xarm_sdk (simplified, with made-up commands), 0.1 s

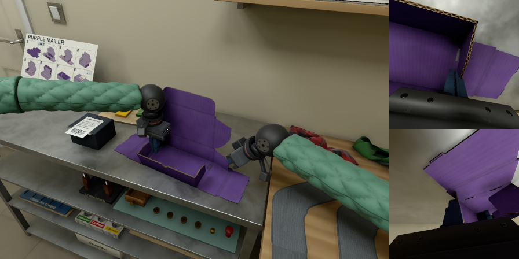R 828 -64 34, 27 54 -80, -89 45 0, 0. L 810 201 15, 1 0 -100, 13 99 0, 2. Base. Camera 242 -136 563, 78 26 -57, 35 -94 5
right.set_servo_cartesian([828.5, -64.1, 34.5, -179.9, 37.2, -116.5])
right.set_gripper_position(0)
left.set_servo_cartesian([810.5, 201.3, 15.0, 180.0, 0.8, 172.8])
left.set_gripper_position(16)
base.move(0.0, 0.0, 0.0)

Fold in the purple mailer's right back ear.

right.set_servo_cartesian([820.0, -61.8, 33.1, -180.0, 37.2, -126.5])
left.set_servo_cartesian([809.7, 201.8, -1.3, 179.8, 0.2, 172.6])
left.set_gripper_position(0)
base.move(0.0, -0.1, 0.0)
